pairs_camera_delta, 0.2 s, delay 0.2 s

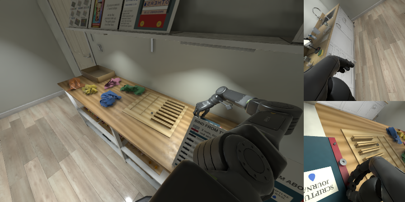R 351 116 746, 0 78 62, -100 2 -3, 14, tips 15 32 125, 24 59 126, 6 62 125, -10 40 66, -22 39 59. L -474 303 65, 0 78 62, 96 18 -22, 96, tips 15 12 123, 21 -106 124, 4 -106 125, -13 -107 122, -28 -104 102. Base. Head -43 39. Camera 622, 0 -78 -62

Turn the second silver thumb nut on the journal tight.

R: position x=+0 y=+1 z=-2 rotation rx=-0.2 ry=+30.9 rz=+24.4 grip=-14 thumb thumb_x=+1 thumb_y=+10 thumb_z=-3 index index_x=-1 index_y=-5 index_z=-2 middle middle_x=+0 middle_y=-4 middle_z=-2 ring ring_x=+0 ring_y=+0 ring_z=-5 little little_x=+1 little_y=+1 little_z=-4 | L: position x=+1 y=+0 z=-1 rotation rx=+0.1 ry=+0.0 rz=+0.0 | base forward=+0 left=+0 turn_left=+0.0 | head pan=+0.1 tilt=+0.0
